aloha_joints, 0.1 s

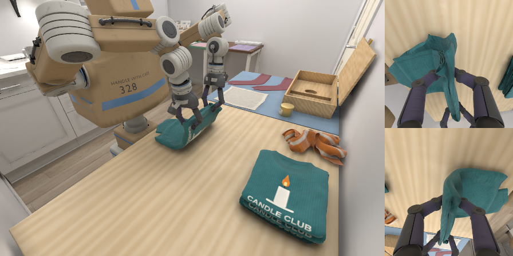R joints 124 8 -104 92 -67 27 -7, 408 -51 110, 5 18 -98, -99 -10 -7, 3, tips 0 -11 143, 0 8 144. L joints 124 17 -104 99 -68 25 -10, 408 101 110, 5 -18 -98, 99 -10 7, 2, tips 0 9 143, 0 -10 144. Torso joints 371. Base. Camera 717 -477 468, -47 67 -57, 82 57 -1
[2.161, 0.301, -1.818, 1.734, -1.194, 0.441, -0.175, 0.02, 0.000, 0.009, 0.143, 0.000, -0.010, 0.144, 2.164, 0.137, -1.824, 1.612, -1.164, 0.466, -0.117, 0.02, 0.000, -0.011, 0.143, 0.000, 0.008, 0.144, 0.371, 0.000, 0.000, 0.000]

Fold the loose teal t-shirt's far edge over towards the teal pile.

[2.123, 0.259, -1.862, 1.615, -1.188, 0.476, -0.256, 0.00, 0.000, -0.010, 0.132, 0.000, 0.022, 0.124, 2.123, 0.106, -1.872, 1.500, -1.149, 0.504, -0.196, 0.00, 0.000, 0.010, 0.132, 0.000, -0.023, 0.124, 0.371, 0.000, 0.000, 0.000]
